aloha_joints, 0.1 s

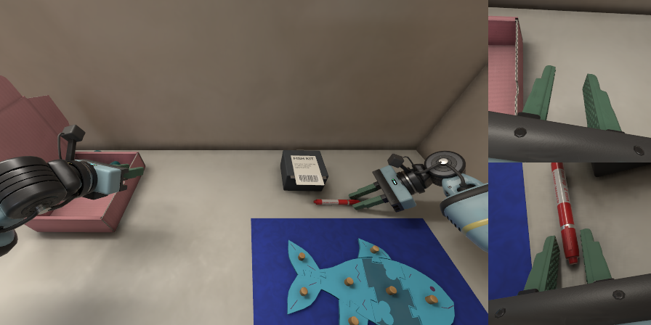R joints 60 47 -24 76 -81 88 -82, 527 -324 16, 1 74 -67, 100 -2 0, 25. L joints 60 64 -36 129 -139 63 41, 539 283 137, 74 -20 -64, -26 -97 0, 32. Torso joints 386. Base. Head 0 46. Camera 202 0 510, 70 0 -72, 0 -100 0
[1.054, 1.111, -0.627, 2.247, -2.431, 1.096, 0.716, 0.29, 1.052, 0.818, -0.427, 1.332, -1.414, 1.534, -1.432, 0.22, 0.386, 0.000, 0.000, 0.000, 0.001, 0.800]

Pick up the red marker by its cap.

[1.054, 1.111, -0.627, 2.247, -2.431, 1.096, 0.716, 0.29, 1.052, 0.818, -0.427, 1.332, -1.414, 1.534, -1.432, 0.00, 0.386, 0.000, 0.000, 0.000, 0.000, 0.799]
